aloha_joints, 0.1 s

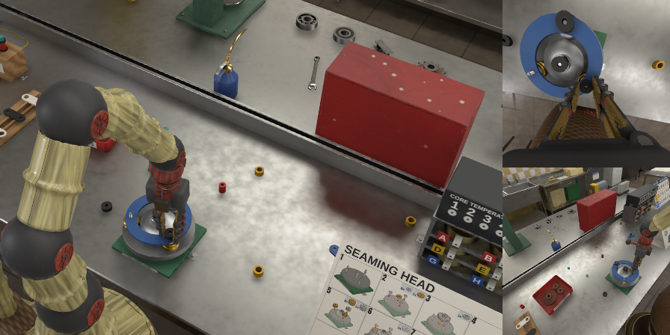R joints -17 -10 36 120 0 33 168, 378 107 120, 0 0 -100, 48 -88 0, 27. Torso joints 268. Base. Camera -287 -689 1467, 52 44 -73, 68 -73 5
[-0.296, -0.168, 0.632, 2.098, 0.001, 0.577, 2.932, 0.20, 0.268, 0.000, 0.000, 0.000]

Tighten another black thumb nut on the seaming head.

[-0.299, -0.165, 0.630, 2.095, 0.000, 0.580, 2.945, 0.15, 0.268, 0.000, 0.000, 0.000]
